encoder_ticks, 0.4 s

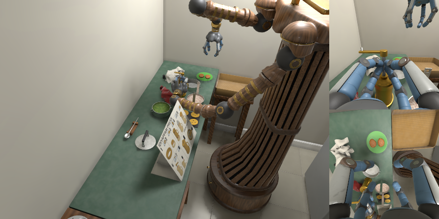R joints -10 106 111 139 -85 -64 119, 330 -526 308, 0 0 -100, -40 91 0, 83, tips 0 -51 179, 51 0 179, 0 51 179, -51 0 179. L joints 4 33 -61 57 130 -59 27, 578 -316 172, -21 -98 3, -69 17 70, 6, tips 0 12 176, 14 -3 176, 2 -14 176, -13 2 176. Torso joints 511. Base. Camera 686 1341 1246, 1 -76 -65, -100 -3 1
1938,3254,3316,3626,1086,1319,3400,83,0,-51,179,51,0,179,0,51,179,-51,0,179,2092,2420,1358,2691,3523,1376,2353,6,0,12,176,14,-3,176,2,-14,176,-13,2,176,511,0,0,2048

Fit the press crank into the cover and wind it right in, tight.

1938,3254,3316,3626,1086,1319,3401,83,0,-51,179,51,0,179,1,51,179,-51,0,179,2089,2422,1359,2688,3525,1375,2353,33,0,25,179,25,0,179,-1,-26,180,-25,0,180,511,0,0,2048
